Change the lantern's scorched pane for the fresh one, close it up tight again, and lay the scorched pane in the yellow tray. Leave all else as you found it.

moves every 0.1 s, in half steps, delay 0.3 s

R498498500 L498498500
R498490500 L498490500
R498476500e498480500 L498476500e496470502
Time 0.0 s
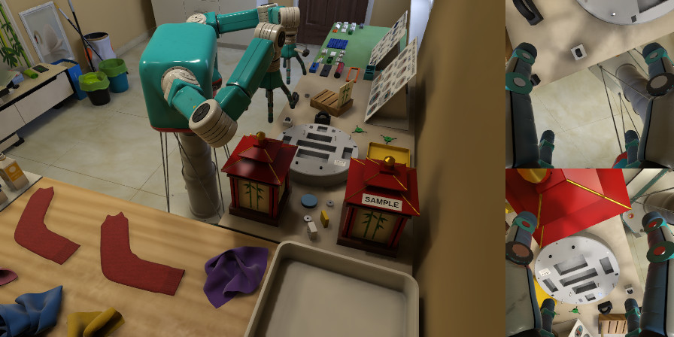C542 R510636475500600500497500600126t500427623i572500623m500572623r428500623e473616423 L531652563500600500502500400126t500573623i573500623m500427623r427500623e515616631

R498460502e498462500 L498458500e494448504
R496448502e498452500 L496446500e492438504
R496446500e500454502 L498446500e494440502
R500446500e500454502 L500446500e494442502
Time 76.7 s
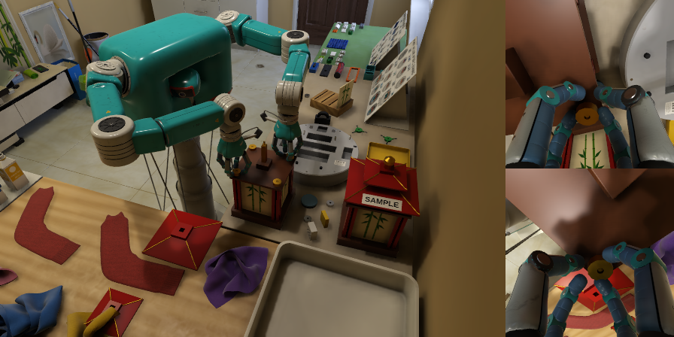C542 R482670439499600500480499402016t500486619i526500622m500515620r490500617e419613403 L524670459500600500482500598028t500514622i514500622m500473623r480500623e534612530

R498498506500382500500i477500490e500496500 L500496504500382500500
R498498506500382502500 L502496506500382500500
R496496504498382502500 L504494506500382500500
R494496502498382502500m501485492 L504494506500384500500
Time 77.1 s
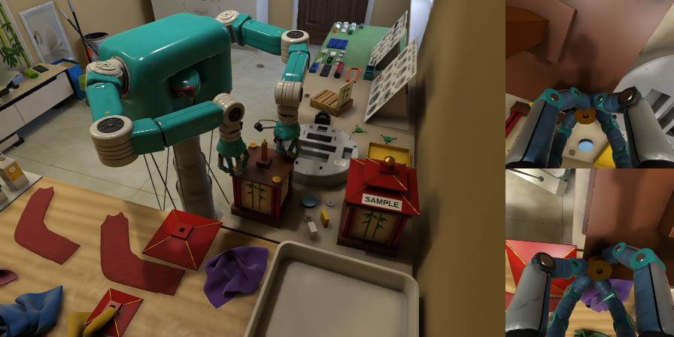C542 R481669439500600500562500421013t500488618i526500622m500514620r493500616e419613403 L523670458500600500419500559020t500507618i506500617m500473623r484500622e534612530

R492496502500380502500m501485492 L502496506500384498500e502506502
R492496502500382502500m501485492e500494500 L504498506500382498500
R490496499498380502500i475501488m501484491e500492500 L504498506500382500500
R490496497498382502500i475501488m501484491r504501497e498498500 L504498506500384500500
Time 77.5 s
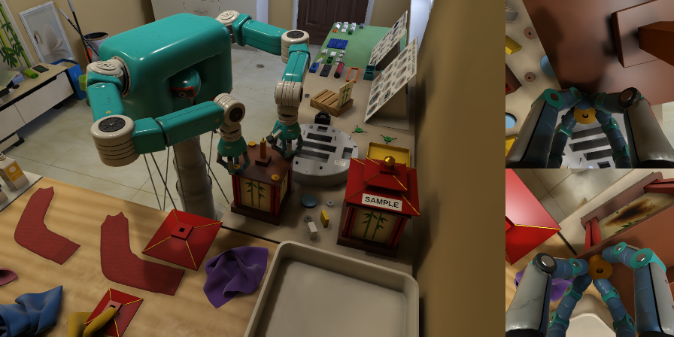C542 R482670439501600500600499496012t500489618i526500622m500514620r494500616e419613403 L523670458500600499403499476020t500507618i506500617m500473623r485500622e533611530

R490496497498382502500i475501489m501484491r505501497e494498498 L504494504500382500500
R492496498498382500500i476501489m502484491r505501497e496496498 L504496502500382500500
R494496498498382500500i476501489m502484491r505501497e496498498 L504496504500384500500
R494496496498382502500i476501489m502484491r505501497 L502494502500384498500
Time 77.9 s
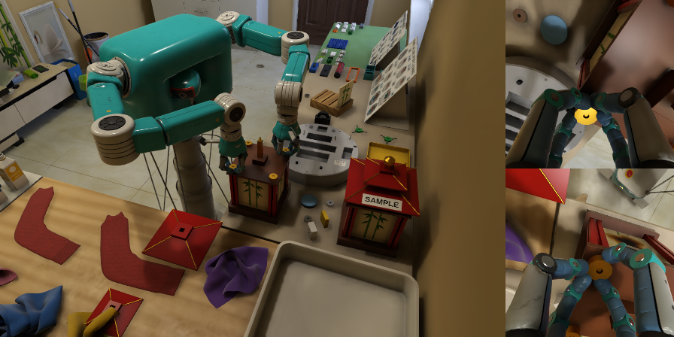C542 R482669439500600500568500574012t500489618i526500622m500515620r493500617e420613403 L523670458500600500455500411019t500507618i506500617m500474623r483500622e533612530

R494496494498382502500i476501489m502484491r505501497 L500496500500384498500
R496498498498382500500i476501489m502485491r505501497 L500498498498386500500
R496498496498382500500i476501489m502485492r505501497 L500500498498384500500
R498496494500382500500i477501489m502485492r505501497 L498500496498384500500r518500490
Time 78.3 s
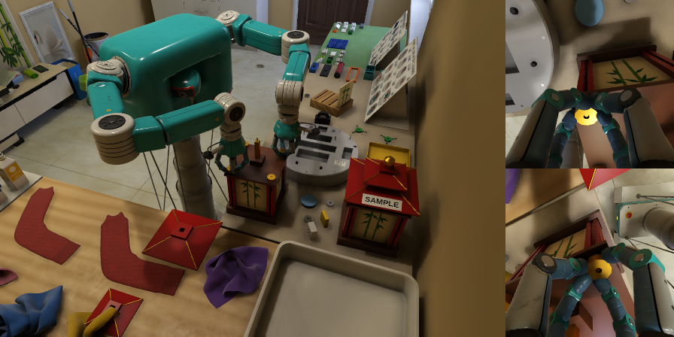C542 R482669440500600500487500599012t500489618i525500622m500514620r493500617e420612403 L524670459500600500540500408020t500507618i506500617m500474623r484500622e534612530

R500496494500382500500i477501489m502486492r504501497e500494500 L496500496498384500500
R504498496500382500500i476502489m503485491r504501497 L500500494498384500500
R506496496500382498500i476502489m503485492r504501498 L500500494498384500500
R506496496500390498500t501502499i476502489m503485491r504502498 L496500492498384500500
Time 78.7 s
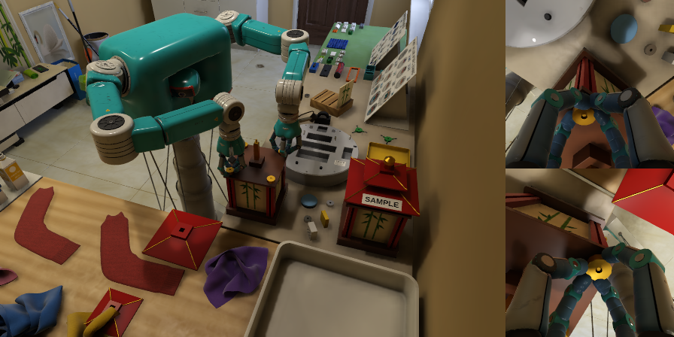C542 R481669440499600500416500555012t500489618i526500623m500514620r493500616e419613403 L524670459500600500596500471022t500507618i506500617m500471623r488500620e534612531

R506496496500430498500i476502489m503485492r504502498 L492498492498384500500
R506496498500472498500i475502488m503485491r504502497 L492498492498392500500e496506498
Ri475502488m503485491r504502497 L494500492498432500500
R506498496t501502499i476502488m503485491r504502497 L494502492498476500500
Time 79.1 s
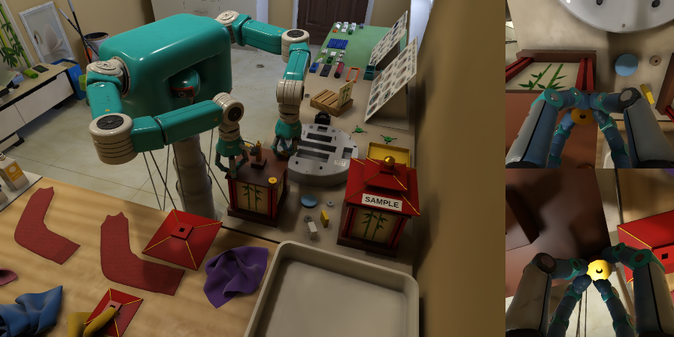C542 R480669439499600500404499474012t500489618i526500623m500514620r493500616e419612403 L524670460500600501584499554022t500507618i506500617m500471623r489500620e534612531

Rt501502499i476502488m503485491r504502498 Lr513500492
Rt501502499i476502488m503485491r504502498
Rt501502499i476502488m503485491r504502498
Rt501502499i476502488m504485491r504502498
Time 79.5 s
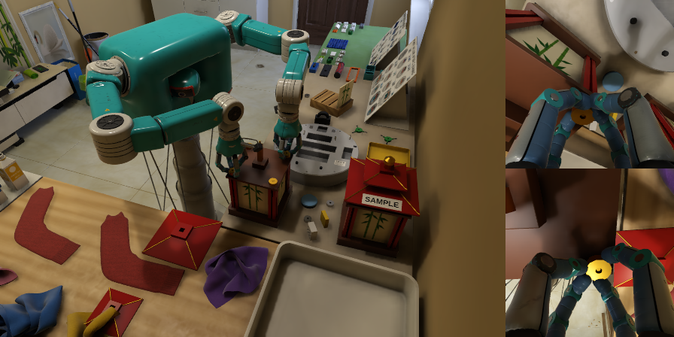C542 R481669440500600500407499462012t500489618i525500623m500514620r493500616e419612403 L524669460501600500546500589022t500507618i506500617m500471623r489500620e534612531

Ri476502488m504485491r504502498
Ri476502488m504485491r504502498
Ri476502488m504485491r504502498
Ri476502488m504485491r504502498
Ri476502488m504485491r504502498
Ri476502488m504485491r504502498
Ri476502488m504485491r504502498
Ri476502488m504485491r503502498
Ri476502488m504485491r503502498
Rt501501500i476502488m504485491r503502498
Rt501501500i476502488m504485491r503502499
Rt501501500i476502488m504485491r503502499
Rt501501499i476502488m504485491r503502498
Rt501502499i476502488m504485491r503502498
Rt501502499i476502488m504485491r503502498
Rt501501500i476502488m504485491r503502499
Rt501501500i476502488m504485491r503502499
Rt501501500i476502488m504485491r503502499
Rt501502499i476502488m504485491r503502498
Rt501502499i476502488m504485491r503502498
Rt501502499i476502488m505485491r503502498
